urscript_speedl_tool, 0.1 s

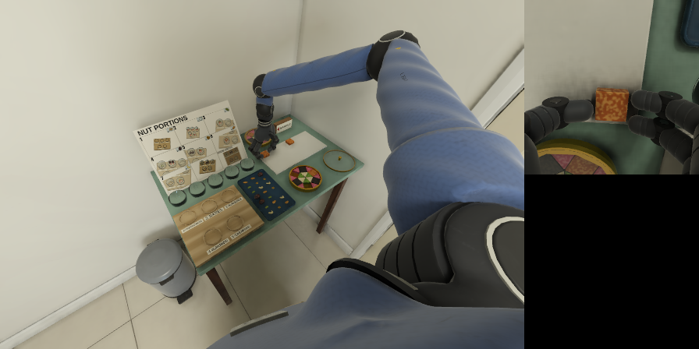R 12 717 799, 0 100 0, -81 0 -59, 38, tips 0 -31 159, 15 30 161, -15 30 161. Base. Camera 1536, 0 74 67, 100 0 0

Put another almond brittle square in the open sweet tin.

speedl(in_tool([0.003, 0.008, 0.007, -0.01, 0.01, -0.09]), a=5)
rq_move(205)
set_thumb([0.000, 0.074, 0.001])
set_index([0.000, -0.061, 0.001])
set_middle([0.000, -0.061, 0.001])
set_base([0.000, 0.000, 0.00])
